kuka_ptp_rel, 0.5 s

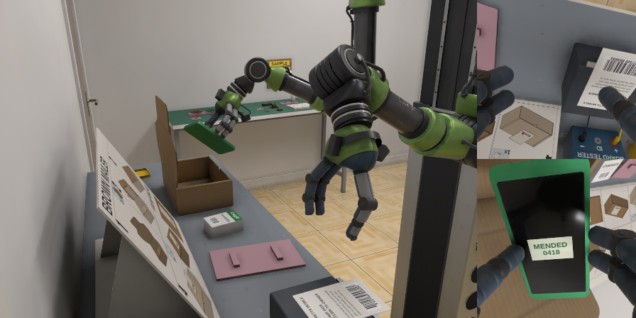R joints 20 -11 126 7 -69 -109, 515 -259 1106, 59 54 -60, -41 84 35, 56, tips 0 -37 146, 12 35 147, -12 35 147. L joints -4 -1 123 -45 -108 -95, 473 274 1087, 26 3 -97, -10 99 0, 74, tips 0 46 145, 12 -45 147, -12 -45 147. Torso joints 788. Base. Camera 794 738 1376, -31 -89 -32, -94 34 -4

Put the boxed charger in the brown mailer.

R: PTP_REL {A1 5.02, A2 4.66, A3 -3.59, A4 -2.29, A5 1.39, A6 -23.85}
R: GRIP(55.2)
R: SET_thumb({thumb_x 0.0, thumb_y -3.9, thumb_z 0.5})
R: SET_index({index_x 0.0, index_y 3.6, index_z 0.1})
R: SET_middle({middle_x 0.0, middle_y 3.8, middle_z 0.2})
L: GRIP(74.2)
